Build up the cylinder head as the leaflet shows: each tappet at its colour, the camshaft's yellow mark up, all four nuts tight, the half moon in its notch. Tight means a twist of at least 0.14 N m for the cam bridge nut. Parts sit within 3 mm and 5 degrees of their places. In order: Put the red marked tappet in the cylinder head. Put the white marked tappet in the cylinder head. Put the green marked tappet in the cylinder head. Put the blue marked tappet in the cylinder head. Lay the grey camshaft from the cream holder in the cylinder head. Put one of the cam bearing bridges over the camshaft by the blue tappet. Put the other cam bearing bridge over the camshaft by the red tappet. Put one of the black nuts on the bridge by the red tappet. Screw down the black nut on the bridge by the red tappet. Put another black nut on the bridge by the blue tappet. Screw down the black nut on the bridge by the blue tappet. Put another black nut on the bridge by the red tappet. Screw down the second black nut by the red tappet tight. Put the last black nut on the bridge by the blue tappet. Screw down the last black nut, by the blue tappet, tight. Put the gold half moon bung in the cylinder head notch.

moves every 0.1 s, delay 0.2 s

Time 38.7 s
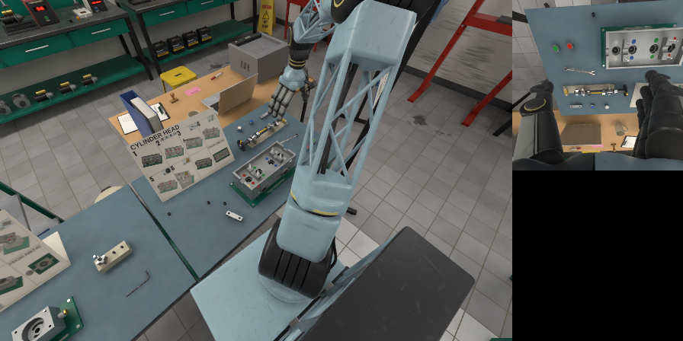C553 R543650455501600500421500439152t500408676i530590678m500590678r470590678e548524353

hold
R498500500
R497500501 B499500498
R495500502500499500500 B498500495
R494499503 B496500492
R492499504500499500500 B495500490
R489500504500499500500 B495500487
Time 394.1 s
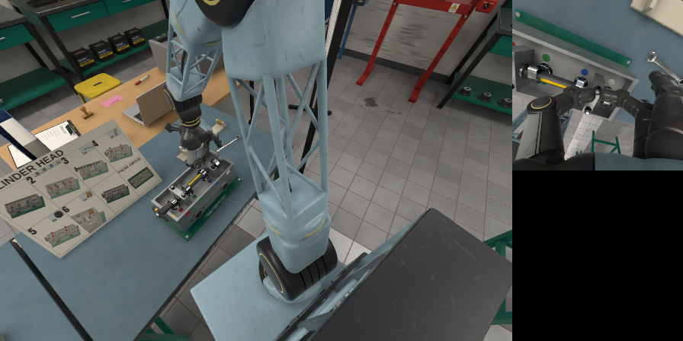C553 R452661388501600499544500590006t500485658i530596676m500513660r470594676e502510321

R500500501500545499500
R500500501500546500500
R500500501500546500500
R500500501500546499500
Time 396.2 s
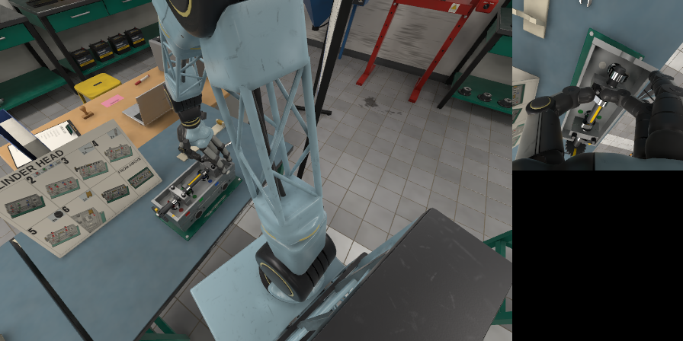C553 R452661388501600500600499492009t500483658i530595676m500515661r470594676e497510319

R500500500500455500500i500517491m500500499r500520489
R500500500500455500500i500519487r500520488
R501499500500455501500i500512491r500515489
R501499500500455501500i500510491r500510492
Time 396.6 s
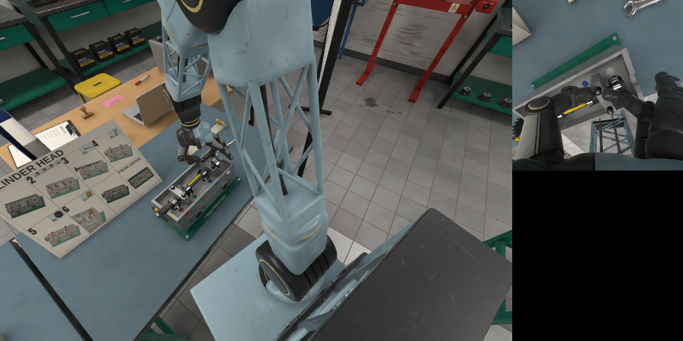C553 R452661388501600500588499548012t500481658i530608670m500517661r470607670e499510320

R500500500500455500500i500508494r500506494e509500506
R500500500500455500500r500504497
R500500500500455500500
R500500499500455500500
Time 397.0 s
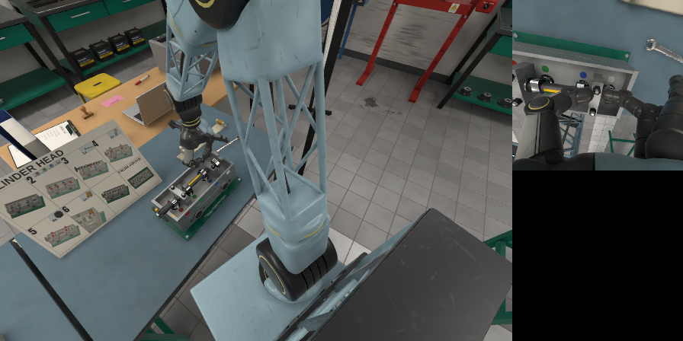C553 R452661388501600500532500595012t500481658i530623658m500517660r470623658e503510322

R500500500500455500500
R501500500499456500500
R501500500499456500500
R500500500500456501500
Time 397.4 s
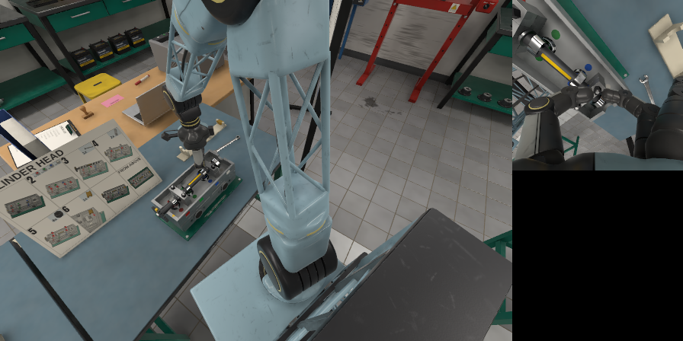C553 R452661388501600500467500594012t500481658i530624657m500517660r470625657e505510324

R500500500500470501500
R500500500500487500500
R500500500
hold
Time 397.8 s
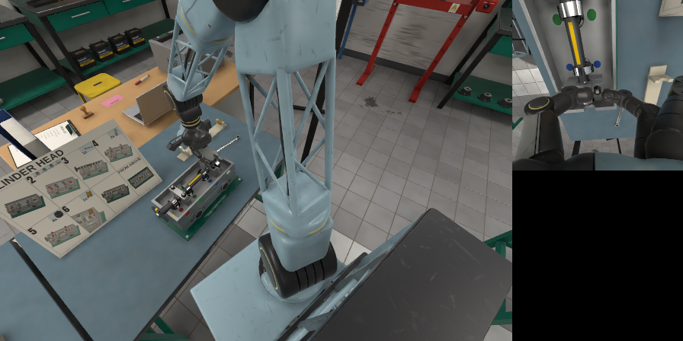C553 R452661388500600500425500566012t500481658i530624657m500517660r470625657e506510325

hold
hold
R500500500500501500500t500503500m500497500
R500500500500502500500t500505500m500495500
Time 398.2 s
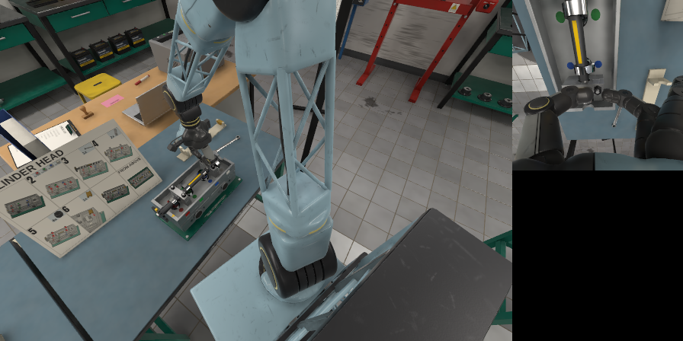C553 R452661388501600500425501566012t500481658i530624657m500517660r470625657e506510325

R500500500500502500500
R500500500500505500500t500504500m500495500
R500500500500519500500t500501499m500496498
R500500500500535500500t500507495i500497503m500487492r500496503
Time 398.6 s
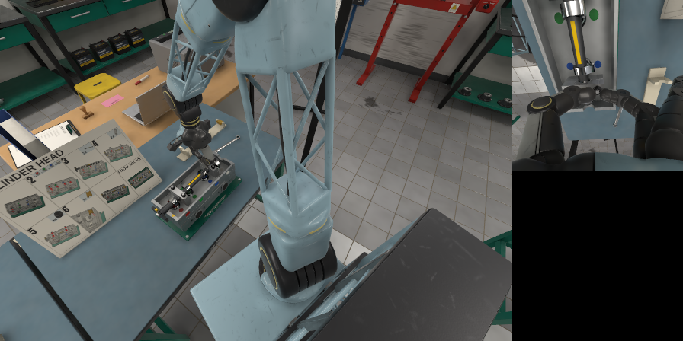C553 R452661388501600500426501568006t500485658i530624657m500514661r470625657e506510325

R500501500500544500500t500512491i500493506m500479485r500493506
R500500499500545500500t500514490i500492506m500477484r500493506
R500500500500545500500t500515490i500492506m500475483r500492506
R500500500500544500500i500492506r500492506
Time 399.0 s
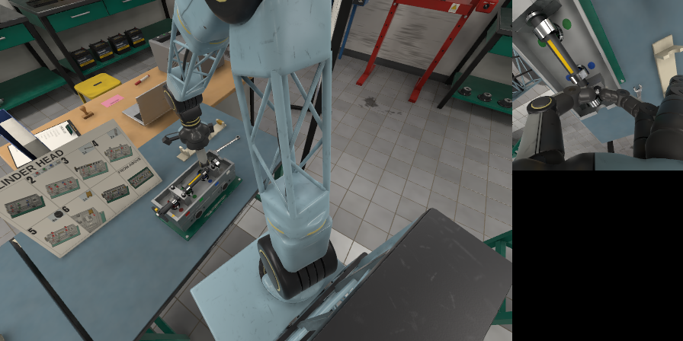C553 R452661388501600500468500595005t500485658i530620661m500513660r470620661e505510324

R500500500500544499500i500492505r500492506
R499500500500545499500i500492505r500492505
R499500500500545500500i500492505r500492505
R499500500501544500500i500492505r500494504
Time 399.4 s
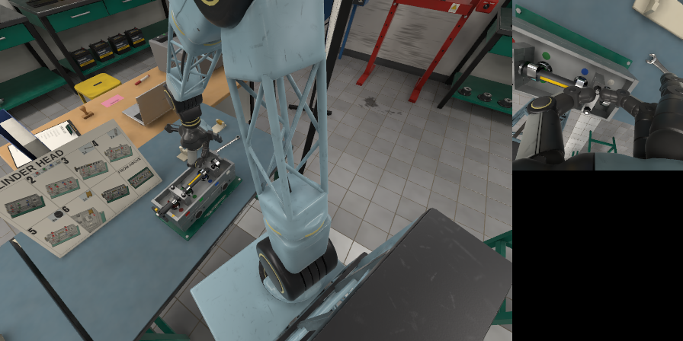C553 R452661388501600499540500592005t500485658i530608669m500513661r470609669e501510322

R499500500500544500500i500492505r500493504
R499500500500545500500r500496502
R500500500500545499500
R499500500500539499500i500499500r500498501
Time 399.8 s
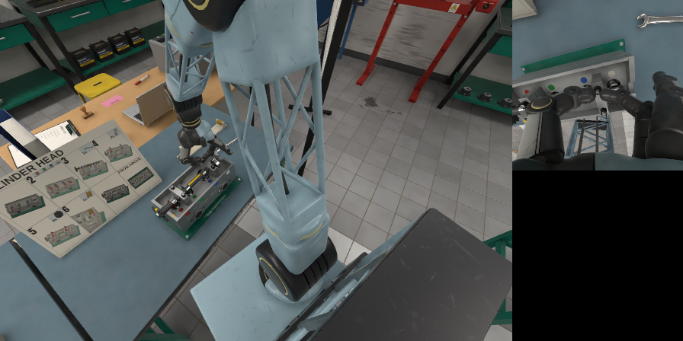C553 R452661388500600499583500556005t500485658i530600674m500513661r470602674e500510320

R499500500500523500500
hold
Ri500498501r500498501
hold
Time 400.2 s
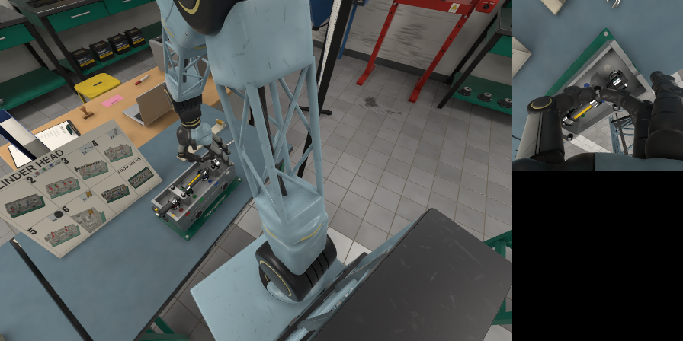C553 R452661388500600500599500514005t500485658i530598675m500513661r470599675e498510319

Rt500510494m500483490r500499500
Rt500502499i500501499m500495498r500501500
Rt500499500i500502499m500501500
hold
R500501500t500498500m500501500
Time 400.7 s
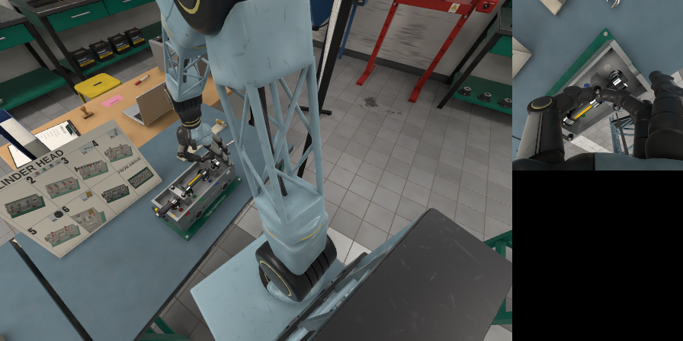C553 R452661388500600500599500514006t500485658i530597675m500514661r470599675e498510319

Rm500501500
Rt500496500m500504500
Rt500493500i500511494m500508500r500510494
Rt500493500i500516490r500512493
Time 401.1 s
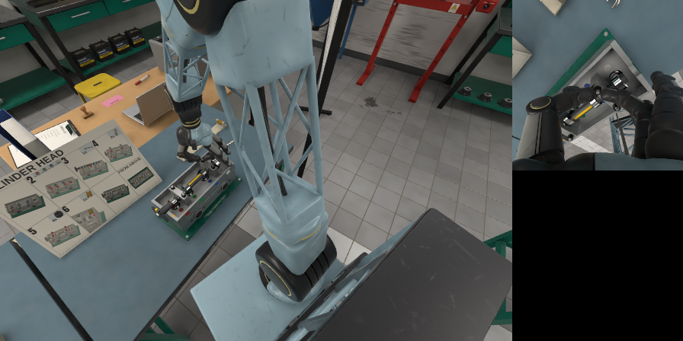C553 R452661388500600500599500514009t500483658i530598675m500515661r470599675e498510319

Ri500516490m500504500r500518487
Ri500514490m500501499r500514490
Rt500499500i500511491r500509493
R500498503i500507494r500508493
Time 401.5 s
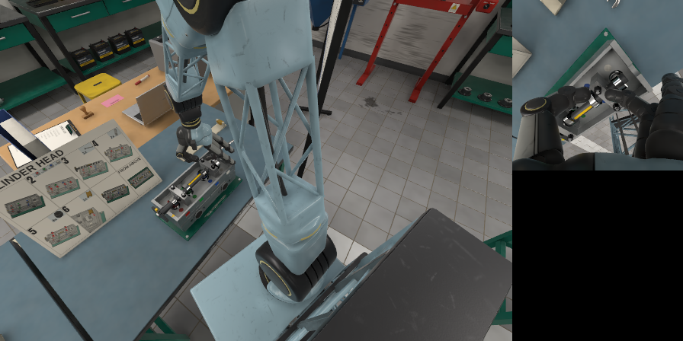C553 R452661388500600500599500514022t500476658i530617664m500522661r470614666e498510319

R500493511499499500500i500504496r500508493
R500491522498497499500i500502498
R500497539495492499500r500503497
R500506551492487498500i500501499e484520549
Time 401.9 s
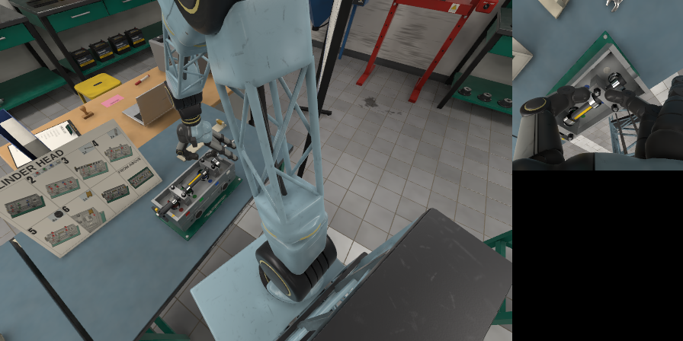C553 R452659391501600499599500515023t500476658i530623658m500522660r470623658e498510319

R501513558491485498500
R501514558491485497500
R500514556491485497500
R499515556492485497500
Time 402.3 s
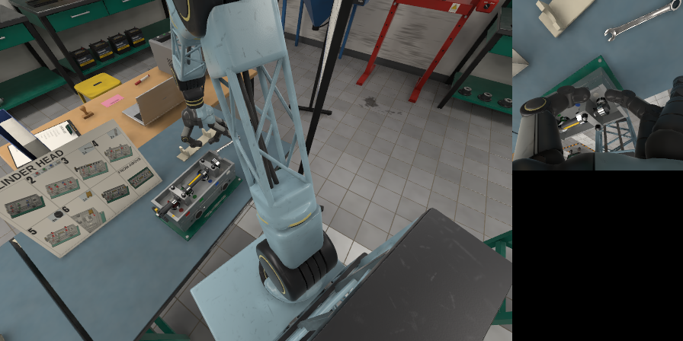C553 R453663414506599487594499535023t500476658i530624657m500522660r470625657e490521342

R500515555492486496500
R501513553493486496500
R500514552493486495500
R500514551494487495500
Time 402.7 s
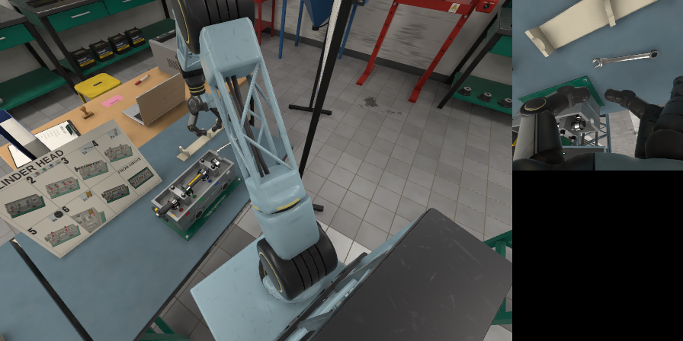C553 R453668437515596476584500554023t500476658i530625657m500522660r470625657e483538364

R499514549494487495500
R500513547495487495500
R500512545496488495500
R500511542496489495500
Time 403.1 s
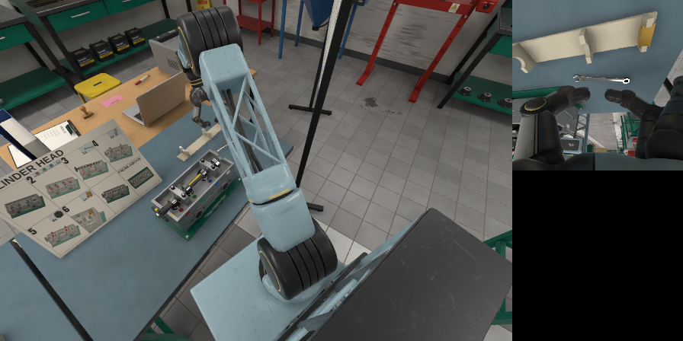C553 R454674457527592471572500569023t500476658i530625657m500522660r470625657e477559381

R500510539496489495500
R500510536497491495500
R500509533498493496500
R500507524499495497500
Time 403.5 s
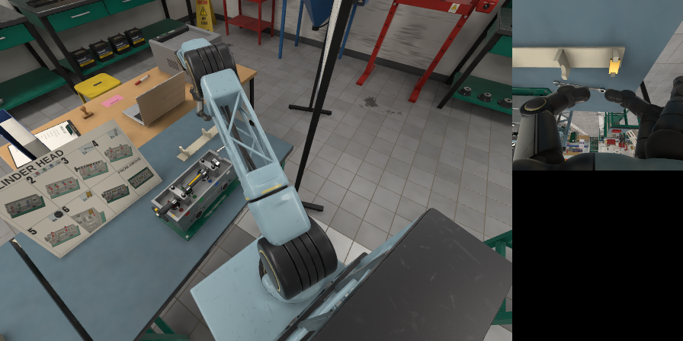C553 R454678472536588470562501578023t500476658i530625657m500522660r470625657e474576390

R500504511
R499500502
hold
hold
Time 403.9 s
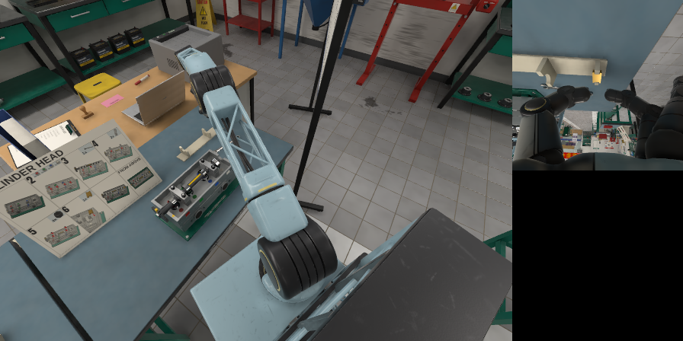C553 R454680480541586470558501582023t500476658i530625657m500522660r470625657e472594397

hold
hold
R500507500501500500500
R499515501
R499520501
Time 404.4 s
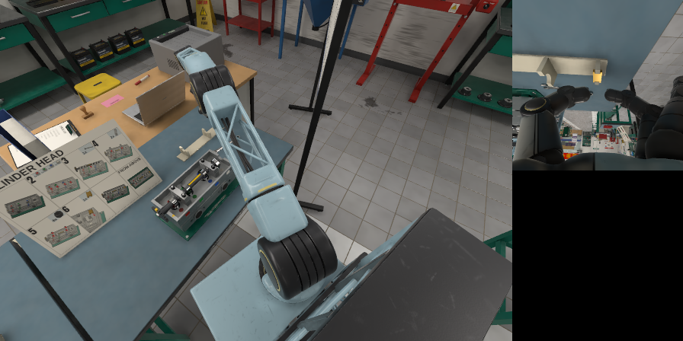C553 R454680480541586471558500582023t500476658i530625657m500522660r470625657e472594396

R499521501
R500517500
R500511500
R500506500
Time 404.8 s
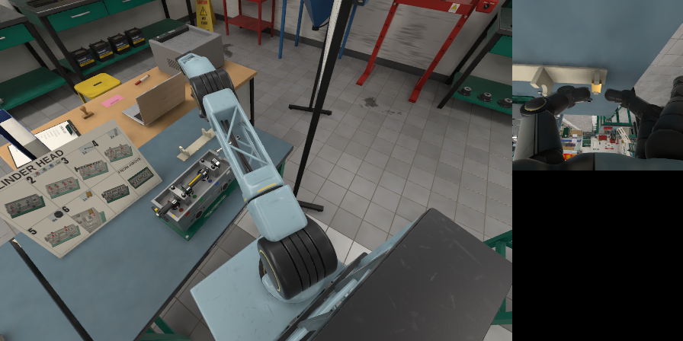C553 R454687480541586471558500582023t500476658i530625657m500522660r470625657e471598397

hold
hold
hold
hold
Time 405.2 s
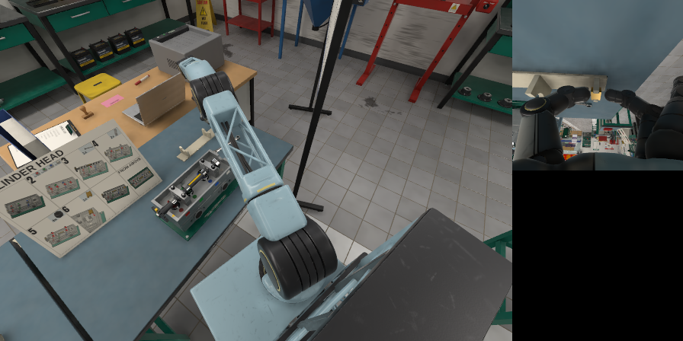C553 R454690480541587472558499582023t500476658i530625657m500522660r470625657e471599398

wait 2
Rt500504500m500497500
R500499499t500505500m500495500
Rt500505500
Rt500504500m500495500
Rt500503500m500495500
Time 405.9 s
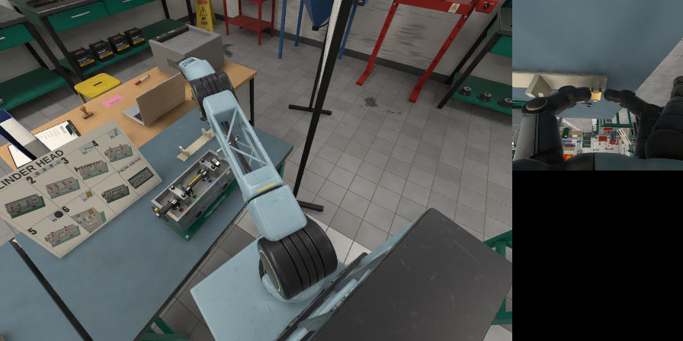C553 R454690480541587472558499582018t500478658i530625657m500519660r470625657e471599398

R501500500t500503500m500495500
Rt500499499m500499499
Rt500501498i500498502m500497498r500498502
Rt500503497i500493506m500494496r500493506
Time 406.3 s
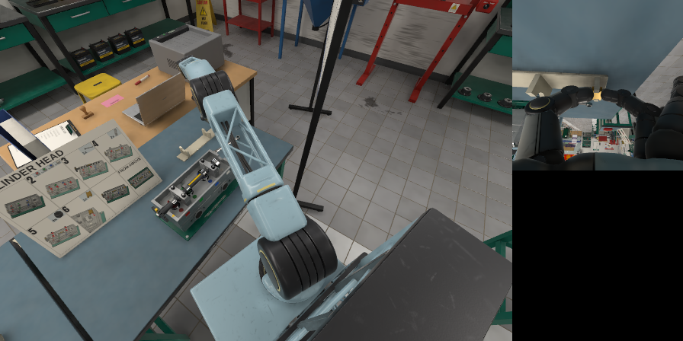C553 R454690480541587472558499582010t500481659i530625657m500515661r470625657e471598397

Ri500493506r500493506
R500493499t500505498i500492506m500493497r500492506
R500482498i500492506r500492506
R501475493501500501500i500492506r500492506
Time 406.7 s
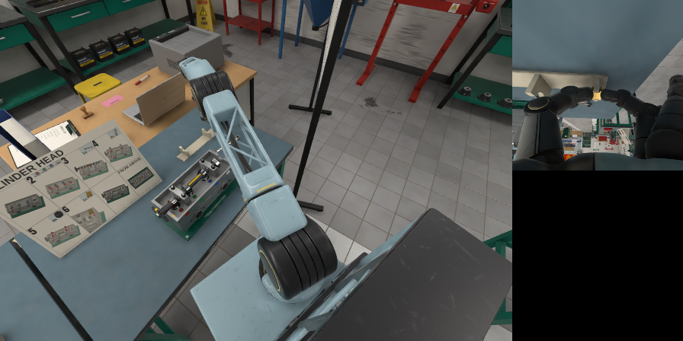C553 R454690480541587472558499582011t500481658i530619661m500515660r470620661e471598398

R502475484502500503500i500492505r500492505e508453487
R504478476502500504500i500492505r500492505
R505480473503500504500i500492505r500492505
R504484469503500505500i500492505r500492505
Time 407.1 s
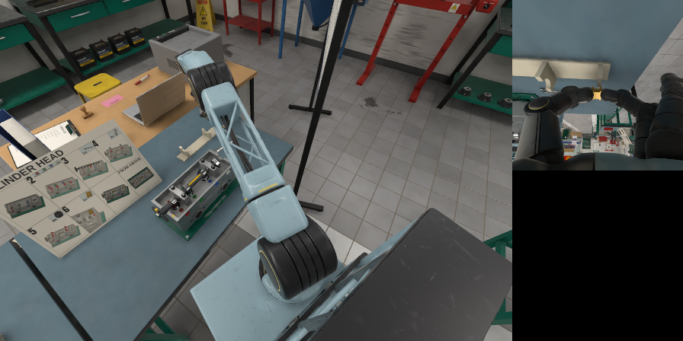C553 R455681476539588473558500582010t500481658i530608669m500515660r470608669e474581392

R505486465504500505500i500492504r500492504
R507487462504500506500
R507488459504500507500i500496502r500496502
R507489457505501507500i500497501r500497501
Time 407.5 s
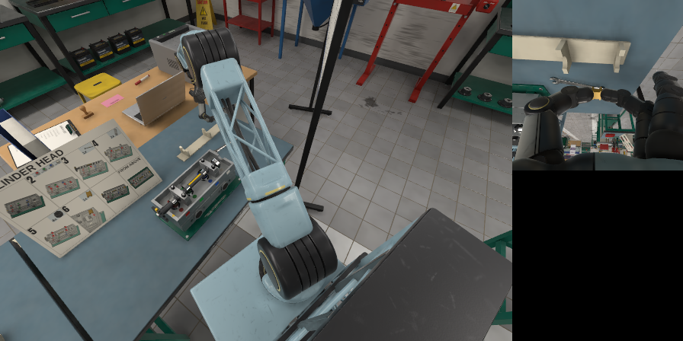C553 R457675462533592478557499582010t500481658i530599675m500515660r470599675e478558380

R508488454505501508500
R508487451505500508500
R509486449505500508500
R509486447506501509500e529457455
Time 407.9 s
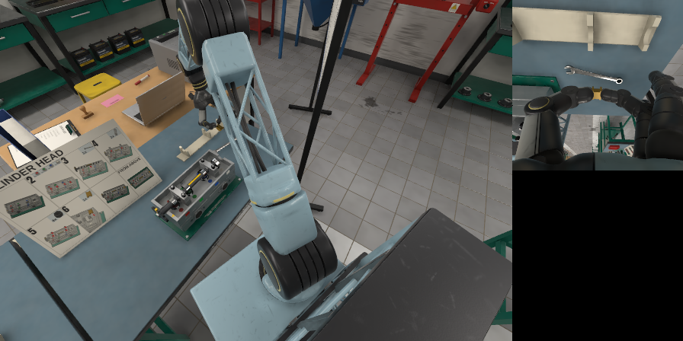C553 R459671447524596484558499582010t500481658i530595676m500515660r470595676e484542369

R509486447506501509500
R510487447505500509500
R509488447505500509500
R510489448505500508500
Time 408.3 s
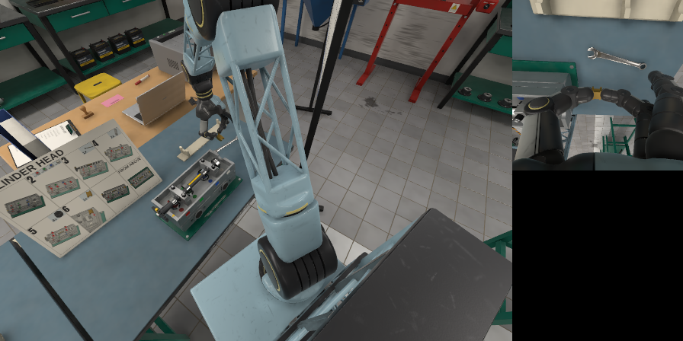C553 R462665423510599494558499582010t500481658i530595676m500515660r470595676e497520344

R509494457503500506500
R505501469501500503500
R502505484
hold
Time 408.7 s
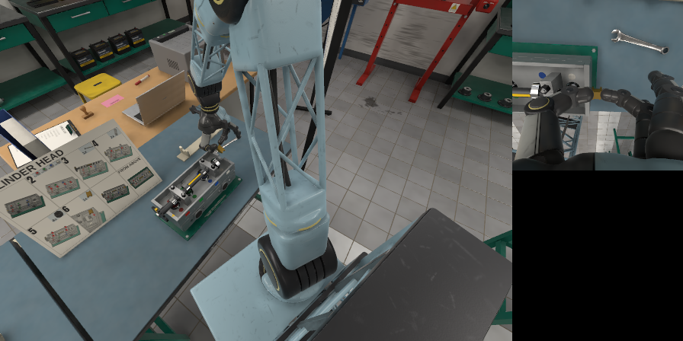C553 R465661405501600501558499582010t500481658i530595676m500515660r470595676e504512330

R500500499
hold
hold
hold
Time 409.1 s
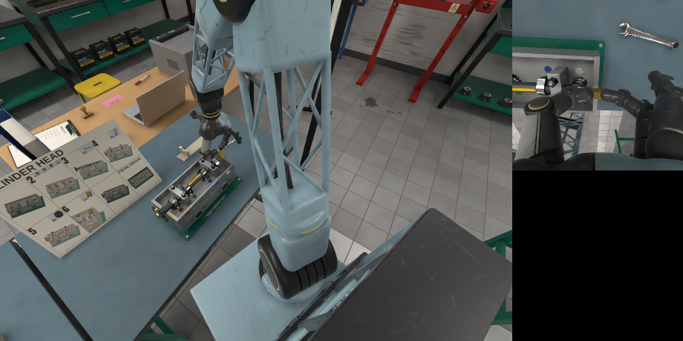C553 R466663400500600500558500582010t500481658i530595676m500515660r470595676e506511327

hold
R500501500
R499502500
R498503500501500500500
R498504500
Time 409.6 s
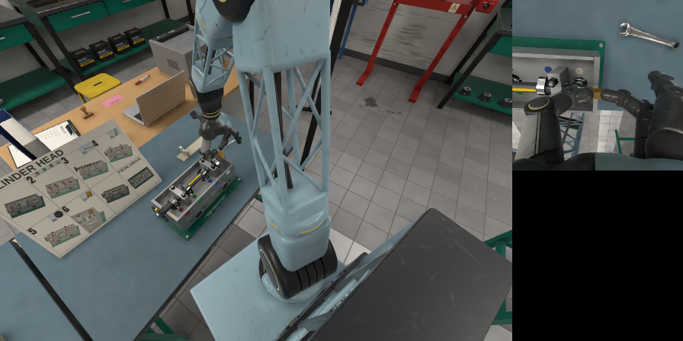C553 R466663400500600500558500582010t500481658i530595676m500515660r470595676e505511328

R499504500
R499505501
R499504500
R500504500
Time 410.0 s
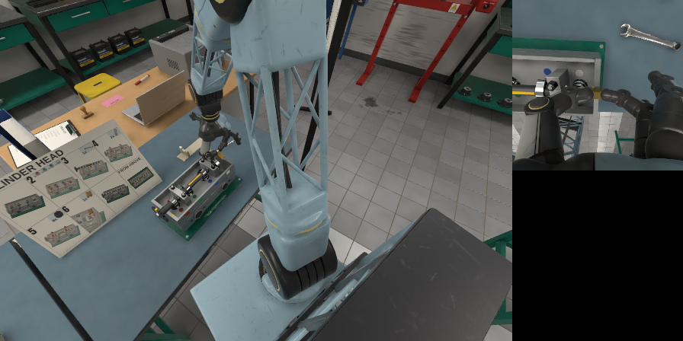C553 R465665401500600501558499582010t500481658i530595676m500515660r470595676e504512329

R500504500
hold
hold
hold
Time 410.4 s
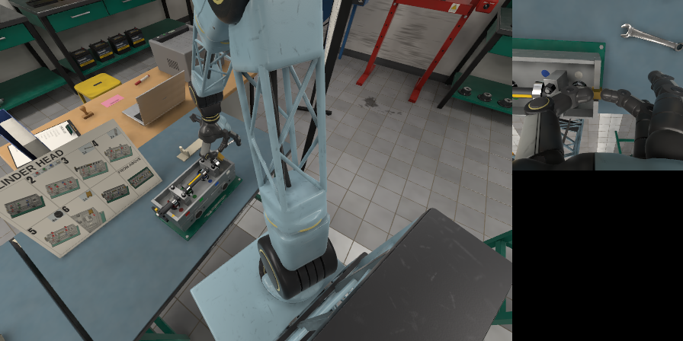C553 R465666401500600501558499582010t500481658i530595676m500515660r470595676e504512330

hold
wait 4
Rt500502499m500495498
Rt500501500m500499500
Rt500499500m500501500
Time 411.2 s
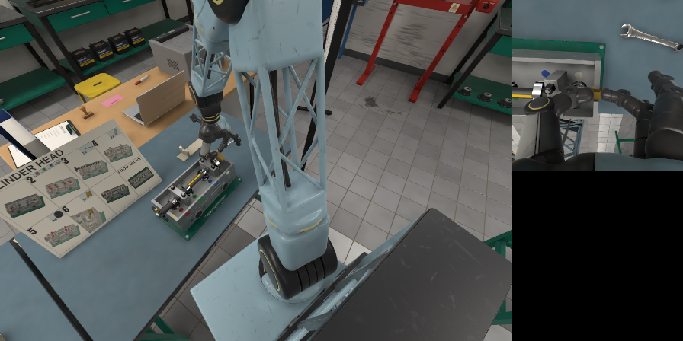C553 R465666401500600501558499582010t500481658i530595676m500515660r470595676e504512330

hold
Rt500498500m500502500
Rt500497500m500502500
Rt500496501m500502500
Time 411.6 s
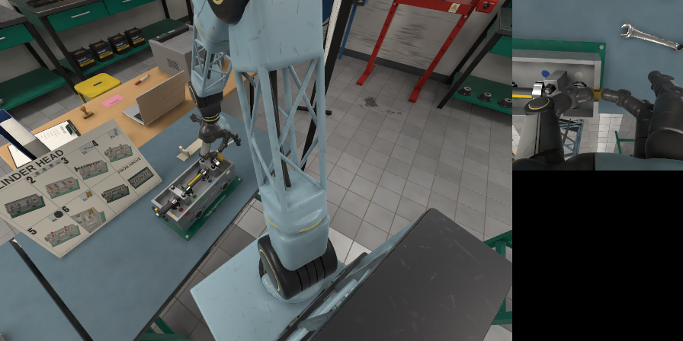C553 R465666401500600501558499582011t500481658i530595676m500516661r470595676e504512330

Rt500496501
Rt500496501m500501500
hold
R500497499500499500500t500497501
R500490499500497500500t500497501
R500486500500493500500t500499501i500504498m500501500r500504498
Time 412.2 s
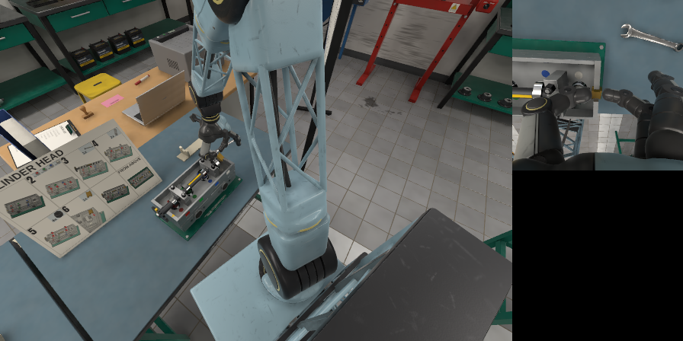C553 R465666400500600501557500582017t500477658i530595676m500518661r470595676e504512329

R501489501500486500500t500502500i500515492r500515492
R501495501500482500500i500520489m500500499r500517491
R500498500500480500500t500503499i500519488r500516490
R500497499500480500500i500514490r500514490
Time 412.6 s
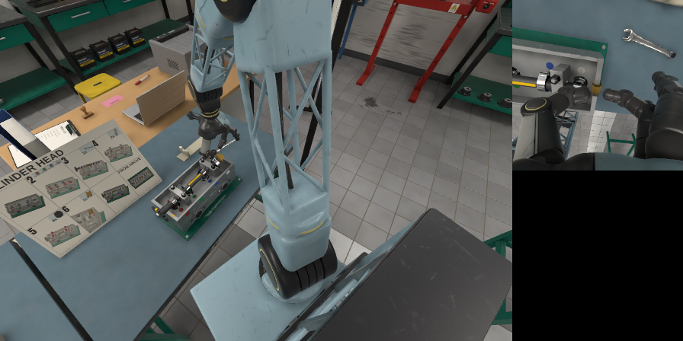C553 R465662401500600501542500591018t500478658i530608669m500519661r470607670e506511327

R500497499500481500500i500510492r500512491
R500497500500481500500r500509493
R500497500500480500500
R501497500500480500500i500502498
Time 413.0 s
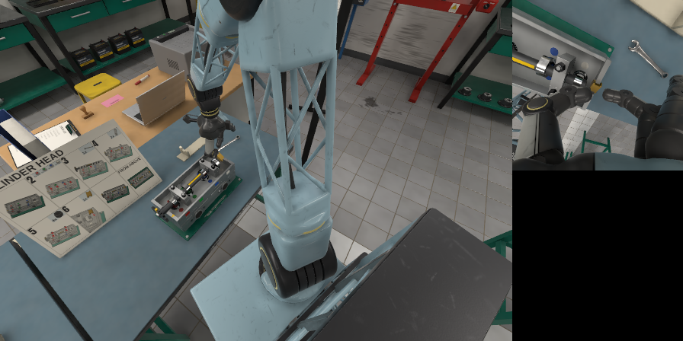C553 R465661400500600501518500598016t500479658i530622659m500518660r470622659e507511327

R501497499500481500500
R501497499500481499500
R501498499500480499500
R501498499500480500500
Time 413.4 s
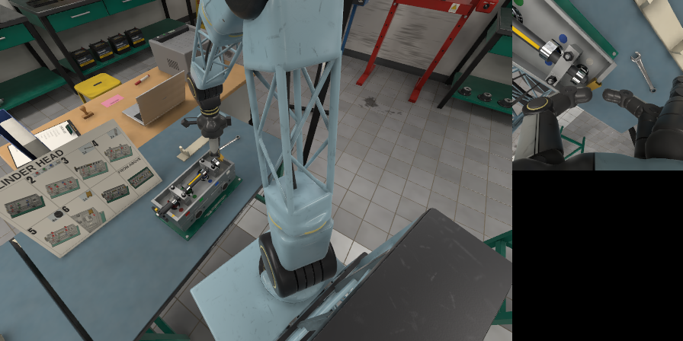C553 R465659400500600500486500599016t500479658i530624657m500518660r470624657e509511327

R502499499500481500500
R502500498500481500500
R502502498500481500500
R502502499500481500500
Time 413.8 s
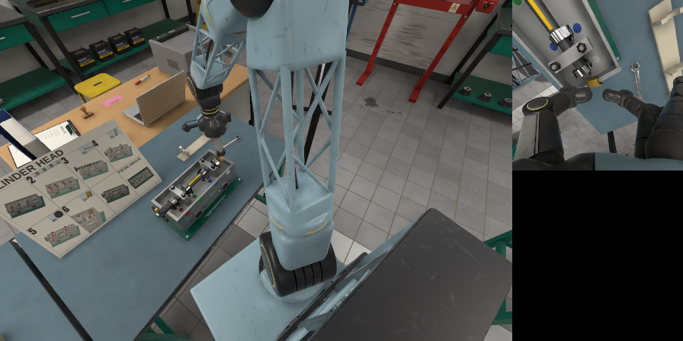C553 R466659400500600500458500591016t500479658i530625657m500518660r470624657e510510327

R502502499500481500500
R501502499500480500500
R501502499500480500500
R502503499500482500500
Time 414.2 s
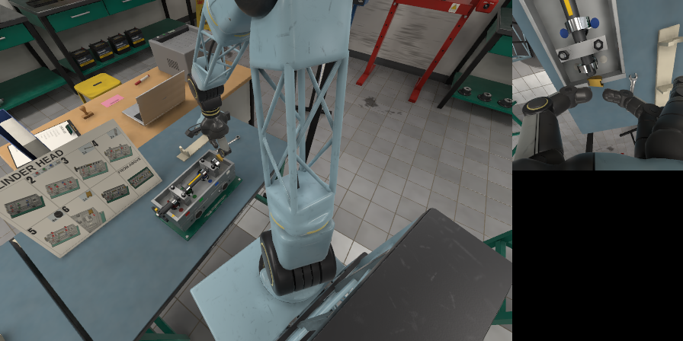C553 R467660399500600500437500578016t500479658i530625657m500518660r470624657e511510327

R503506498500485500500
R503506497500489500500
R502504498500494500500
hold
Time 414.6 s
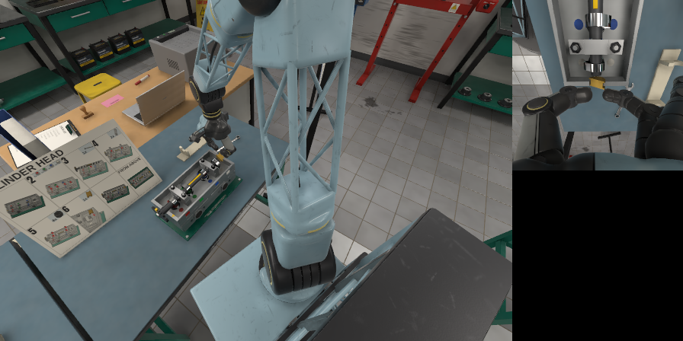C553 R467662398500600500420500560016t500479658i530625657m500518660r470624657e512511328

hold
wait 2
R500501500500500499500t500503500m500497500
R500503500499500498500t500505500m500495500
R500504500498501497500t500501500m500499500
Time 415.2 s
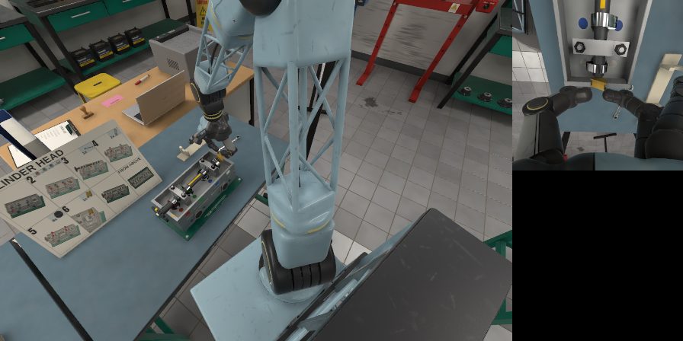C553 R468662398500600500418500557016t500479658i530625657m500518660r470624657e513511329

R500505500498501497500t500502499i500497502m500497498r500498502
R500505500t500501500i500501500m500499500r500500499
R500505500500500499500t500499500i500501500m500499500
R500505500t500502499i500498502m500496499r500499501
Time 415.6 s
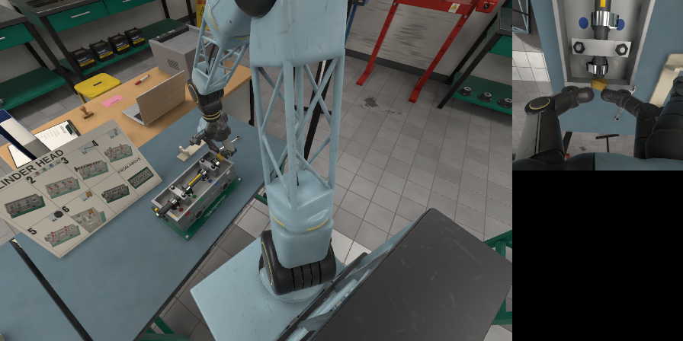C553 R468664398504600498418504558009t500482657i530623658m500514659r470624658e511512332

R499506500t500502500i500499500m500499500r500503497
R500506500t500501500m500499500
R500505500t500500501m500501501
R500505500t500500501i500503497m500501501r500503497
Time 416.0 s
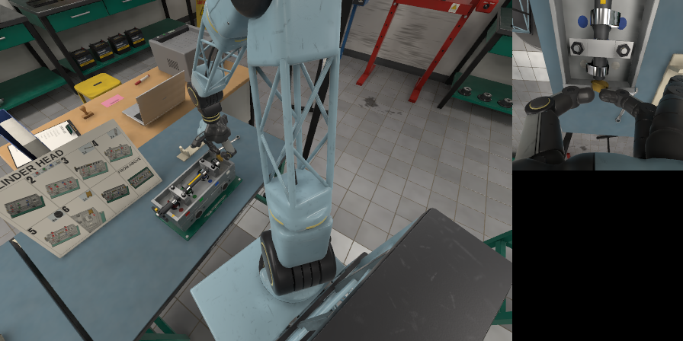C553 R468666398504600498419505558006t500483657i530620661m500512659r470621660e510513333

R500505500i500503497r500503497
R500505500t500501500i500503497
Ri500503497m500501501r500503497
Rr500503497
